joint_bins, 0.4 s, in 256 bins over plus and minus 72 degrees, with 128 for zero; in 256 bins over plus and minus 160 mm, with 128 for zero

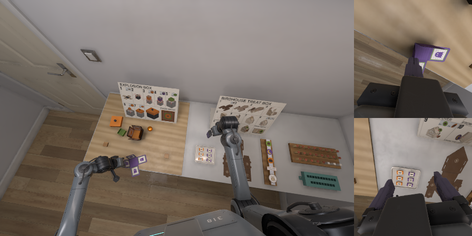R joints -12 -1 7 111 2 -99 -10, 359 -293 202, 0 0 -100, 0 -100 0, 94. L joints -10 31 -5 86 -65 -47 77, 311 330 82, 2 -16 -99, 10 -98 16, 0. Torso joints 762. Base. Camera 215 -11 990, 36 -7 -93, -20 -98 0

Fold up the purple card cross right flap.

128 128 128 128 128 128 128 255 141 132 115 119 122 131 100 0 128 128 128 128
